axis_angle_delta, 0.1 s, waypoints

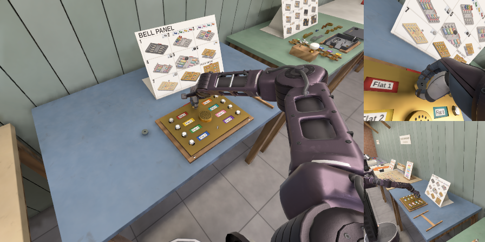R 616 -281 43, 0 0 -100, 98 -20 0, 19, tips 11 21 104, 20 52 106, 6 52 106, -8 34 48, -18 34 44. Base. Camera 123 -32 567, 61 -23 -76, -36 -93 0

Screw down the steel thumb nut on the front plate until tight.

position: 0.0 0.1 0.0; rotation: -0.02 0.00 -1.00 22.7; gripper: 0.5; thumb: 0.2 0.6 -0.1; index: -0.1 -0.4 -0.1; middle: -0.1 -0.4 -0.1; ring: 0.0 0.0 0.0; little: 0.0 0.0 0.0
base: 0.0 0.0 0.0
